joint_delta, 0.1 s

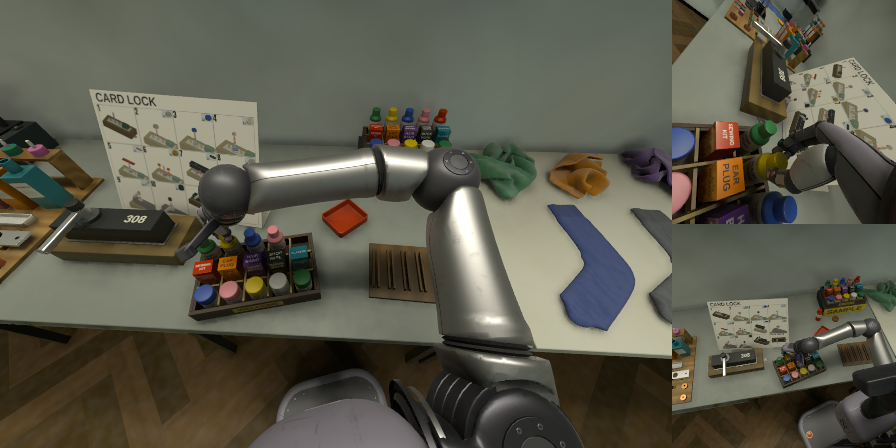R joints 107 18 89 106 -104 -66 59, 439 146 108, -1 3 -100, 80 60 1, 15, tips 12 26 104, 20 53 106, 5 54 105, -8 36 47. Torso joints 627. Base. Head -13 52. Camera 125 -17 494, 60 -14 -78, -22 -98 0

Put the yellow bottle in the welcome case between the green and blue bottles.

R497501496503495503504485t502518494i499489496m500491496r500500500 B500500500
